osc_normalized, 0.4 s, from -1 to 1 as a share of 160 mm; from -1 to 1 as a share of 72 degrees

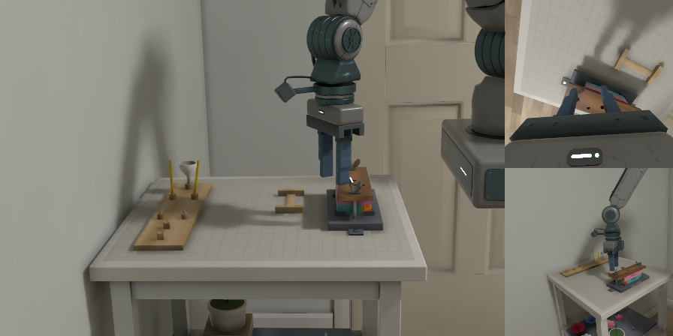R 410 262 906, 1 1 -100, 47 -88 0, 44. Base. Camera 439 1438 1242, 9 -96 -26, -100 -8 -4

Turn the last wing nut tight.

[-0.203, -0.060, -0.003, 0.002, 0.000, 0.051, 0.20, 0.000, 0.000, 0.000]
